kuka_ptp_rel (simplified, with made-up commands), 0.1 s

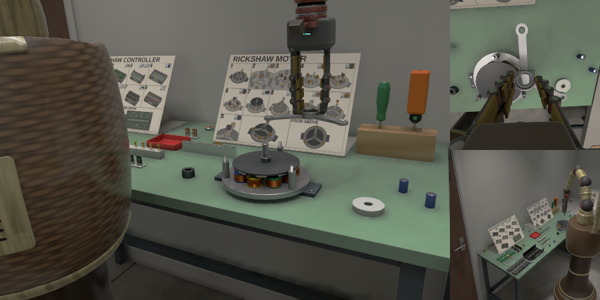R joints 78 27 38 82 -1 31 -40, 152 -574 185, 0 -1 -100, -60 -80 1, 42. Torso joints 408. Base. Camera -624 -291 361, 94 -10 -32, -13 -99 -5

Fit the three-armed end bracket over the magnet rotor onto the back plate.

PTP_REL {A1 -0.73, A2 -2.60, A3 1.27, A4 3.15, A5 -0.04, A6 -1.79, A7 0.77}
GRIP(32.4)
